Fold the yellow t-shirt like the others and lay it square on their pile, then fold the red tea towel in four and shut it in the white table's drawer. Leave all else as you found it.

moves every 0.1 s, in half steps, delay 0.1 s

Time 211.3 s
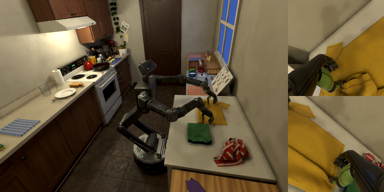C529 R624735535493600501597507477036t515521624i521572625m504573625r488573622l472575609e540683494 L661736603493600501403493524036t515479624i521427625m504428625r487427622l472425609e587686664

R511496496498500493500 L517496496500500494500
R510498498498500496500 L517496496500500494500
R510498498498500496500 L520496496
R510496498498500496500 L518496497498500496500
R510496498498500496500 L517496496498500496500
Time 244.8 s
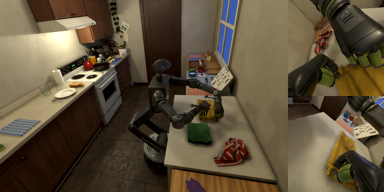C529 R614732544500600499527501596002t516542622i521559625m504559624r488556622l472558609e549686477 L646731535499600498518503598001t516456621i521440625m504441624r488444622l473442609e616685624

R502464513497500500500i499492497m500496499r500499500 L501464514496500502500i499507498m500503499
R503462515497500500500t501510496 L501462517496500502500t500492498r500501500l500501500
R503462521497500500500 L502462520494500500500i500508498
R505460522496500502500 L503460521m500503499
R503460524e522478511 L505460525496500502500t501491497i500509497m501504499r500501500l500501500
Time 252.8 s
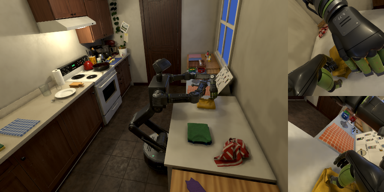C529 R637732634498600493527507596036t515521624i521573625m504572625r488573622l473575609e596681547 L668732625498600495518506598036t515478624i521428625m504427625r487427622l472426609e614691689

R501500517507500498500 L501500517513500498500
R501500517507500498500 L501500517511500499500
R503498515507500498500 L501498517510500498500
R503498515507500498500 L501498517507500498500e499490504
R501498517507500498500 L502496520504500498500e500488506
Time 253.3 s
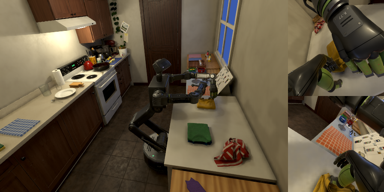C529 R638733640500600500527500596036t515521624i521573625m504572625r488573622l473575609e596684549 L670733630501600505518495598036t515478624i521428625m504427625r487427622l472426609e614689689

R503498518505500497500 L503496521504500498500
R503496518505500497500e500498516 L503496521504500498500
R501498514 L501498517
R501496511503500500500 L501498514
R499494510 L501492511
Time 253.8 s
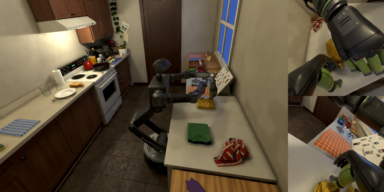C529 R640733645501600504527495596036t515521624i521573625m504572625r488573622l473575609e596684552 L671733636502600508518492598036t515478624i521428625m504427625r487427622l472426609e613687691

R499486507501500498500 L502486510
R500476503 L501476508
R499468502 L499468507
R497460503 L499462504
R497460500 L499462502
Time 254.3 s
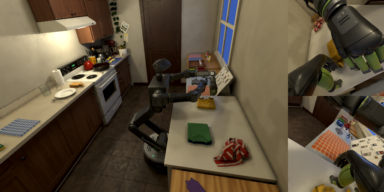C529 R640727647502600505527495596036t515521624i521573625m504572625r488573622l473575609e596682554 L672728639502600508518492598036t515478624i521428625m504427625r487427622l472426609e613686692

R497474500 L497474500
hold
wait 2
R497498497
hold
R497498495
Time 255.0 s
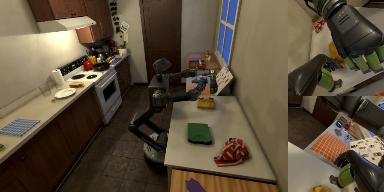C529 R640723647502600505527495596036t515521624i521573625m504572625r488573622l473575609e596680555 L672724639502600508518492598036t515478624i521428625m504427625r487427622l472426609e614684692

L497496497
R495498496
hold
hold
R492498472499500502500t500502500i500499500r500499500l500499500 L489498470499500502500t500499500r500501500
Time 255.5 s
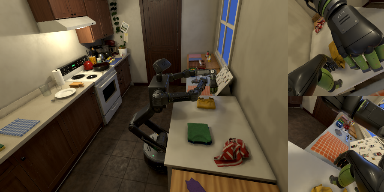C529 R640723646502600505527495596036t515521624i521573625m504572625r488573622l473575609e596680554 L672723639502600508518492598036t515478624i521428625m504427625r487427622l472426609e614684692

R486498446497500500500t500501500r500498500l500498500 L481498442496500502500r500502500l500501500
R483498433497500500500t500506499i500497499m500499499e501490440 L477500431494500500500t501495500i500502500m500501500
R484498439496500502500t500502500i500497500m500497500r500497500l500498500e496494446 L478498436494500500500t500498500i500503500m500503500r500502500l500502500
R484500447t500505500m500499500r500498500e496496455 L480500446494500500500t500495499m500501500
R485502453496500502500t500500501m500497501r500498500l500498500e495500459 L483500452494500500500t500499500i500503500m500503500r500502500l500503500e509500484
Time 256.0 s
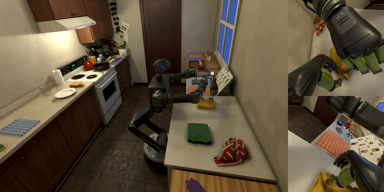C529 R637724634501600503527497596031t515525624i521570625m504571625r488571622l473573609e596679541 L668724625500600504518495598032t515475624i521429625m504428625r487429622l472427609e615685688

R488502458t500504500i500498500m500499500e494504466 L485502456494500500500t500496500m500501500
R490500462t499500500m500497500r500498500l500498500e495500469 L487500460t500500501i500502500m500503500r500502500l500502500
R492502469499500502500t500504499i500497499m500499499e495504478 L489504470497500500500t500497500i500503500m500501500r500502500
R493504478t500499500i500499500m500498500e496504483 L490506478t500501500i500501500m500502500
R495506485 L492504485
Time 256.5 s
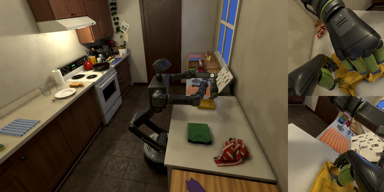C529 R635725623500600501527499596025t515527624i521567625m504568625r488568622l473571609e594679531 L665725614500600501518499598026t515473625i521433625m504431625r488431622l472429609e616686685

R496510489 L493510489
R497516492 L495514490
R497522492 L497520492
R497526492 L495524493
R497530492 L495528496
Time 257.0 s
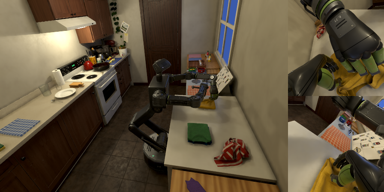C529 R634729620500600500527500596025t515527624i521567625m504567625r488568622l473570609e594681529 L664729611500600500518500598026t515473624i521433625m504432625r488432622l472430609e616688684

R497532495 L495530496
R497532497 L498528496
R498518499 L497518497
hold
R497498497
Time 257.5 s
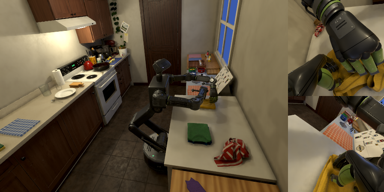C529 R634737619500600500527500596025t515527624i521567625m504567625r488568622l473570609e593686528 L663736611500600500518500598026t515473624i521433625m504433625r488432622l472430609e616692684

hold
R498500499i500501500
hold
Rt500499500
hold
R498498499t500496500i500503500m500503500r500503500l500502500 L498500499t500503500i501497500m500497500r500497500l501498500
R499498502i500504500m500504500 L499502502t500504500i501496500m500497501
R499498504t500493500i500507500m500507500r500505500l500505500 L499500504t500507500i500493500m500494501r500495500l500496500
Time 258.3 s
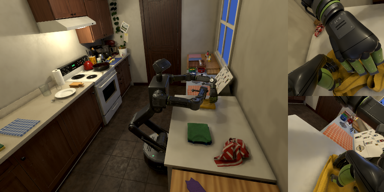C529 R634737619500600501527500596026t515526624i521568625m504567625r488568622l473571609e593686528 L663736611500600500518500598026t515474624i521433625m504432625r488432622l472429609e616692684

R499498504t500494500m500506500 L499498504t500506500i500494500m500494501
R499498504t500492500i500508500m500505500r500505500l500505500 L499500504t500507500i500493500m500493500r500496500l500495500
R499498504t500493500i500507500 L499500504t500506500i500493500m500493500r500497500
R499498504t501492500i500508500m500504500r500505500l500505500 L499498504t500508500i500492500m500492500r500495500l500495500
R499498504t501494500i500506500m500503500 L499498504500500500500t500507500i500493500m500493500
